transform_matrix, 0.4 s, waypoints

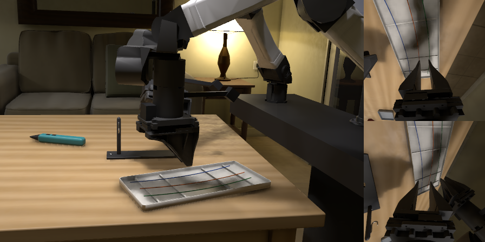R 439 15 95, 8 53 -84, -11 85 52, 28. L 458 122 73, 1 0 -100, -21 98 0, 20. Camera 645 825 329, -23 -94 -24, -97 23 4
right matrix: -0.991 -0.107 0.082 0.439 -0.047 0.846 0.530 0.015 -0.126 0.522 -0.844 0.095; gripper: 0.028
left matrix: -0.977 -0.212 0.010 0.458 -0.212 0.977 0.001 0.122 -0.010 -0.001 -1.000 0.073; gripper: 0.020

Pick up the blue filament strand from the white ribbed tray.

right matrix: -0.999 -0.029 0.038 0.450 0.003 0.754 0.657 -0.043 -0.048 0.656 -0.753 0.126
left matrix: -0.978 -0.210 0.013 0.469 -0.210 0.978 0.005 0.070 -0.013 0.002 -1.000 0.048; gripper: 0.018
